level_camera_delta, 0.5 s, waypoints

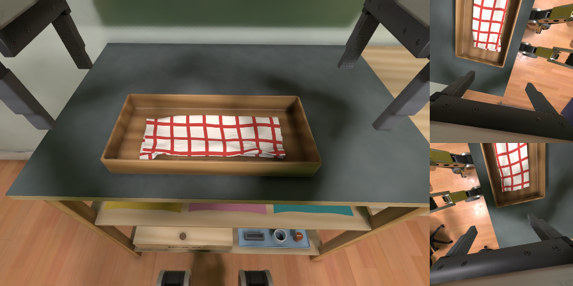R 196 170 226, 0 100 2, 1 -2 100, 110. L -196 170 227, 0 100 1, 0 1 -100, 110. Base. Head 0 52. Camera 1182, 0 79 61, 100 0 0

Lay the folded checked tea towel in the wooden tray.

R510490495498501500501 L493490494499500500501 B500500500
